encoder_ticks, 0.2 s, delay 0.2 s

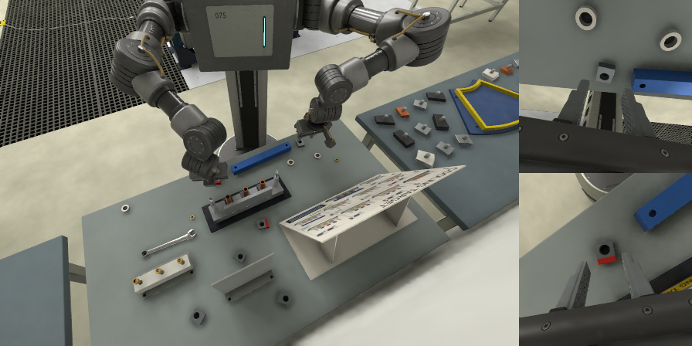R joints 100 1 -124 65 -74 40 148, 542 -110 53, -34 -2 -94, -5 100 0, 42. L joints 105 35 -115 119 -67 22 7, 390 220 76, -33 -9 -94, 26 -97 0, 42. Torso joints 695. Base. Camera 961 40 741, -53 1 -85, 3 100 -1
3180,2062,638,2787,1206,2502,3728,42,3237,2441,735,3399,1286,2302,2131,42,695,0,0,2048

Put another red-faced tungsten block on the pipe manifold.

3136,2081,657,2820,1229,2441,3759,42,3237,2441,735,3399,1286,2302,2132,42,695,0,0,2048
